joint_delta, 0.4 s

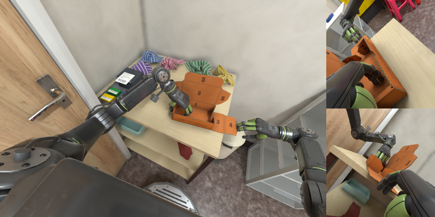R joints 43 28 -18 35 109 -101 -106, 503 -236 774, 0 67 -75, 1 75 67, 58, tips 15 9 125, 24 83 126, 6 82 125, -10 40 66, -21 39 60. L joints 44 24 -38 89 72 -87 -54, 485 85 819, 7 3 -100, 6 100 3, 59, tips 15 -9 125, 23 -83 125, 6 -84 125, -10 -40 66, -21 -39 60. Torso joints 372. Base. Camera 94 25 1335, 59 22 -78, 35 -94 0

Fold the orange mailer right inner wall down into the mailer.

R455509514655520546606499t500502500i500500500m500501501r500500500l500499500 L500500499499498501500501t500500500i501498500m500500500r500500500l500500500 B500500500
